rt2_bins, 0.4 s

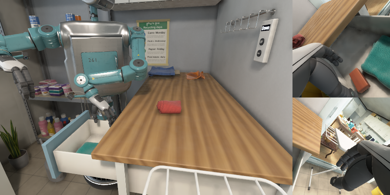R 506 -260 1007, 22 16 -96, 79 55 27, 28, tips 15 25 124, 21 68 126, 5 68 126. L 383 -37 792, 1 0 -100, -69 -73 -1, 79, tips 15 0 124, 21 -93 126, 4 -94 126. Base. Camera 1061 -56 1163, -88 32 -36, 35 94 -2

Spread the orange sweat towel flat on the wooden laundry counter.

0 128 128 128 128 128 128 181 128 128 128 128 128 128 128 128 128 127 127 177 128 129 114 46 128 128 128 128 128 128 128 128 128 128 128 128
